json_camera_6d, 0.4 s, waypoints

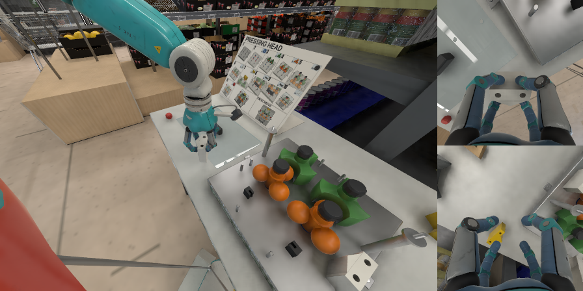R 446 129 157, -1 70 72, -36 -67 65, 54, tips 0 -34 123, 34 0 123, 0 34 123, -34 0 123. L -44 -4 423, 1 69 72, 64 55 -54, 32, tips 0 21 122, 21 0 122, 0 -24 123, -25 0 122. Base. Head 30 46. Camera 1216, 0 -70 -72
{"right": {"position": [0.446, 0.129, 0.157], "rotation": [-0.933, 0.252, -0.259, -0.361, -0.670, 0.649], "gripper": 0.054, "thumb": [0.000, -0.034, 0.123], "index": [0.034, 0.000, 0.123], "middle": [0.000, 0.034, 0.123], "ring": [-0.034, 0.000, 0.123]}, "left": {"position": [-0.044, -0.004, 0.423], "rotation": [0.770, -0.464, 0.437, 0.638, 0.552, -0.537], "gripper": 0.032, "thumb": [0.000, 0.021, 0.122], "index": [0.021, 0.000, 0.122], "middle": [0.000, -0.024, 0.123], "ring": [-0.025, 0.000, 0.122]}, "base": [0.000, 0.000, 0.000], "head": [0.521, 0.802]}

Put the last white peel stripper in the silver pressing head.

{"right": {"position": [0.446, 0.130, 0.157], "rotation": [-0.933, 0.252, -0.259, -0.361, -0.670, 0.649], "gripper": 0.053, "thumb": [0.000, -0.033, 0.123], "index": [0.033, 0.000, 0.123], "middle": [0.000, 0.033, 0.123], "ring": [-0.033, 0.000, 0.123]}, "left": {"position": [-0.007, -0.006, 0.408], "rotation": [0.258, -0.695, 0.671, 0.966, 0.179, -0.187], "gripper": 0.017, "thumb": [0.000, -0.001, 0.110], "index": [-0.010, -0.001, 0.103], "middle": [-0.002, 0.010, 0.102], "ring": [0.009, -0.001, 0.101]}, "base": [0.000, 0.000, 0.000], "head": [0.521, 0.802]}
